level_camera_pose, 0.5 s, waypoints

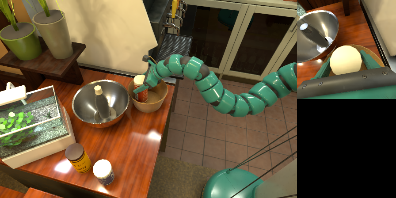R -46 704 682, -68 72 15, 21 0 98, 83. Camera 824, 0 77 64, 100 0 0
R489676421432572515521500598083

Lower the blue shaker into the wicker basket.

R495668418432572515521500598083
